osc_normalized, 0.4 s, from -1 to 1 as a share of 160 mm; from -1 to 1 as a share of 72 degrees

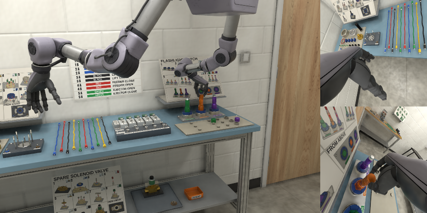R 344 -466 1007, 0 0 -100, -77 -63 0, 11, tips 12 28 124, 22 64 125, 5 45 63, -12 43 56, -28 41 51. L 492 451 1140, -37 -5 -93, -93 -7 37, 96, tips 15 12 123, 26 -105 124, 5 -106 125, -16 -106 122, -40 -102 103. Base. Camera -441 945 1402, 60 -75 -28, -79 -61 -3

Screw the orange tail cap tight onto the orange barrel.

[0.000, -0.006, 0.000, -0.002, 0.001, 0.032, 1.00, -0.060, -0.199, 0.088, 0.015, 0.184, 0.094, 0.000, 0.000, 0.000, 0.000, 0.000, 0.000, 0.000, 0.000, 0.000, 0.000, 0.000, 0.000, 0.000, 0.000, 0.000, -1.00, 0.000, 0.000, 0.000, 0.000, 0.000, 0.000, 0.000, 0.000, 0.000, 0.000, 0.000, 0.000, 0.000, 0.000, 0.000, 0.000, 0.000, 0.000]
